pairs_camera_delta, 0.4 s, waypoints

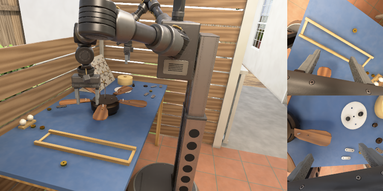R -132 -283 1585, -6 92 39, 9 -38 92, 110. L -246 26 856, -6 92 39, -100 -3 -8, 70. Base. Camera 1436, 6 -92 -39

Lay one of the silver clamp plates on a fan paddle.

R: position x=+84 y=-42 z=+97 rotation rx=+6.8 ry=-11.8 rz=-1.7 | L: position x=+0 y=+0 z=+0 | base forward=+0 left=+0 turn_left=+0.0
